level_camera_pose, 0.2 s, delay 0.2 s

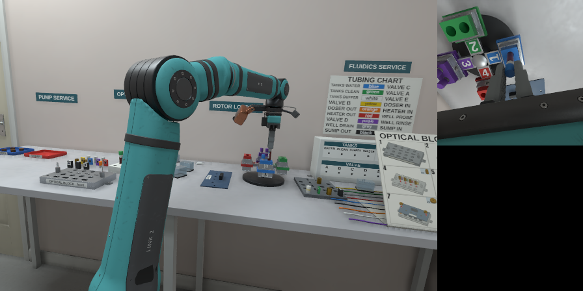R 222 137 878, 0 100 0, -15 0 -99, 14. Base. Camera 312, 1 17 99, 100 -5 0
R555534470500600500485500401014 B500500500

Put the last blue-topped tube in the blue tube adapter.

R555545470500600500485500401011
